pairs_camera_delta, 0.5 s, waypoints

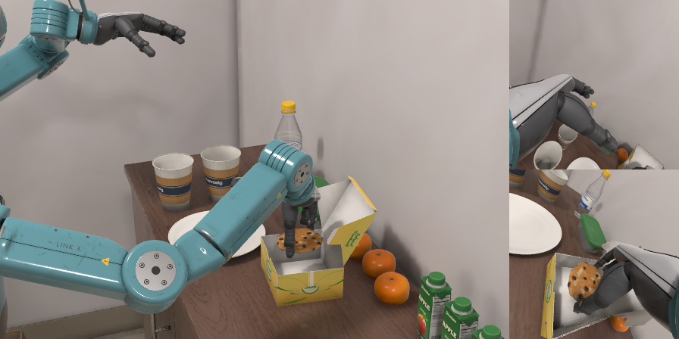R 84 123 1386, 2 90 44, 43 -40 81, 56, tips 15 -2 124, 15 93 126, 6 45 65. L -175 -247 1484, 86 47 -17, -39 42 -82, 96, tips 15 12 123, 21 -106 124, 4 -106 125. Camera 799, -1 -90 -43

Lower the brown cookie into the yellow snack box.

R: position x=+1 y=+45 z=+21 grip=-15 thumb thumb_x=+0 thumb_y=+6 thumb_z=+0 index index_x=+0 index_y=-6 index_z=+1 middle middle_x=+0 middle_y=+0 middle_z=+0 | L: position x=+0 y=+0 z=+0
